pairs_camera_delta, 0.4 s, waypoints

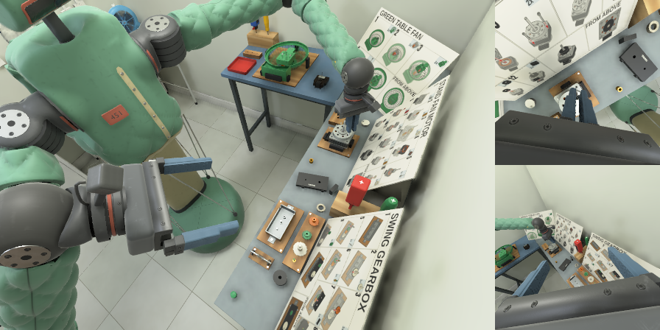R -48 42 350, 88 -10 46, 38 72 -58, 110. L 375 -133 849, 22 68 70, -96 27 4, 8. Camera 824, -18 -55 -81

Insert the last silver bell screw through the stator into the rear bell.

R: position x=-1 y=+0 z=+0 rotation rx=+0.0 ry=+0.1 rz=+0.0 | L: position x=+5 y=+16 z=+22 rotation rx=-0.1 ry=+0.0 rz=-0.2 grip=-8
